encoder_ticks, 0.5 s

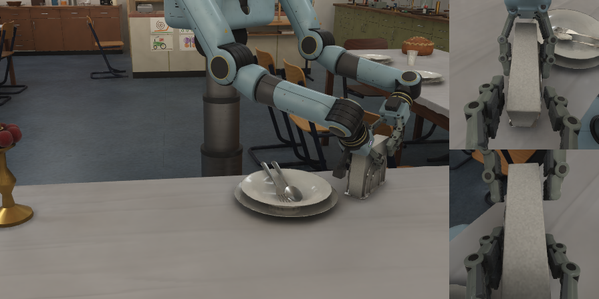R joints 29 -3 51 45 -82 -96, 518 -45 77, -1 73 -68, 100 0 -1, 49. L joints 30 -4 50 53 -82 -98, 520 10 105, 0 -82 -57, -100 1 0, 52. Torso joints 564. Camera 923 -1137 518, -59 73 -34, 78 62 0
2377,2015,2632,2557,1115,958,49,2384,2000,2622,2646,1114,938,52,564

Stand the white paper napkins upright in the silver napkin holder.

2376,2015,2634,2558,1114,958,41,2371,2031,2682,2668,1070,964,93,564
